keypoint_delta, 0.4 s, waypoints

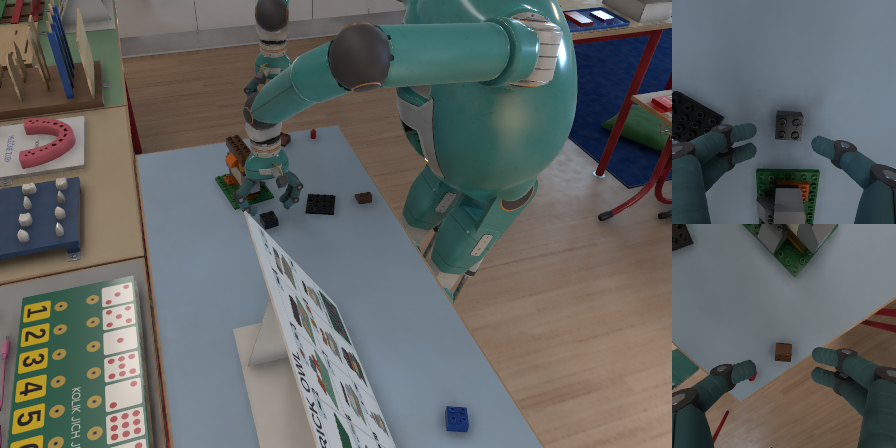R -128 691 1223, -1 100 0, -96 -1 28, 56, tips 0 -37 135, 12 36 136, -12 36 136. L -120 766 939, 0 100 0, -89 0 -46, 55, tips 0 37 135, 12 -35 136, -12 -36 136. Base. Camera 804, 2 65 76, 100 -3 0

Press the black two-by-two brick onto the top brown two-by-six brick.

R512576532492500491509500510t500500499i500500500m500500500 L500500500495501497503501501t500500499i500500500m500500500 B500500500
